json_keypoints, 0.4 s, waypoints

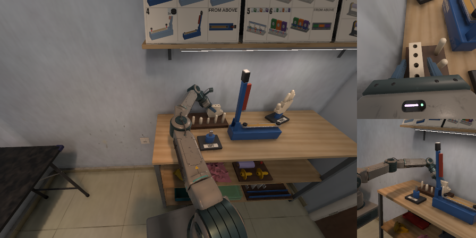R 727 -319 103, -9 -71 -69, -99 14 -1, 55. Base. Camera 5 130 704, 73 -18 -66, -24 -97 0
{"arm": {"points": [738.3, -233.4, 186.6, 764.4, -324.3, 103.7, 689.9, -314.0, 103.2]}, "base": [0.0, 0.0, 0.000]}

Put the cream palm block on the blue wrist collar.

{"arm": {"points": [738.4, -233.4, 186.4, 737.2, -320.5, 103.3, 717.3, -317.8, 103.1]}, "base": [-0.1, 0.0, 0.000]}
